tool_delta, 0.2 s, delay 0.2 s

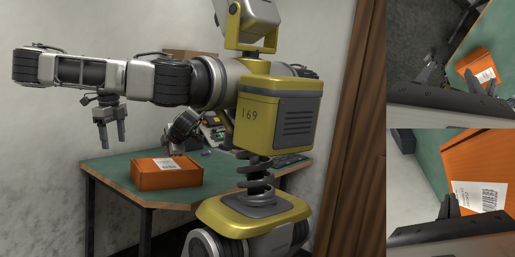R -71 350 1162, -29 68 68, 27 73 -62, 2. L -234 282 1004, 13 99 5, 44 -10 89, 70. Base. Camera 1257, 2 21 98, 100 -8 0

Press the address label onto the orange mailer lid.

R558483442490499500580 L500500499500500500500 B500500500
